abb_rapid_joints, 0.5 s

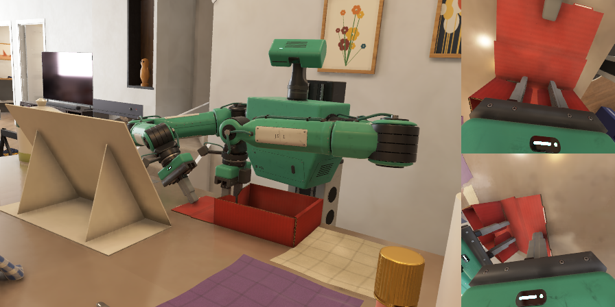R joints 80 32 -79 102 -74 64 -127, 544 19 937, -13 63 -76, 15 -75 -65, 0. L joints 100 40 -96 114 97 -86 -3, 511 138 939, 0 -1 -100, -97 -23 0, 46. Torso joints 552. Base. Camera 1220 814 1286, -70 -68 -20, -70 71 6
T_ROB_R: MoveAbsJ [80.1,32.3,-79.3,101.9,-73.8,63.6,-127.3], vmax, fine, tool0;
T_ROB_R: g_MoveTo 0.0;
T_ROB_L: MoveAbsJ [99.7,39.9,-95.8,114.3,96.8,-86.5,-2.6], vmax, fine, tool0;
T_ROB_L: g_MoveTo 45.9;
Set_torso [551.5];
Set_base [0.0,0.0,0.0];

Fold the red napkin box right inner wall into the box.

T_ROB_R: MoveAbsJ [79.9,32.1,-79.6,101.8,-74.4,63.4,-127.2], vmax, fine, tool0;
T_ROB_L: MoveAbsJ [98.6,47.7,-92.9,117.8,97.4,-81.9,-6.5], vmax, fine, tool0;
T_ROB_L: g_MoveTo 37.1;
Set_base [0.1,0.1,0.0];
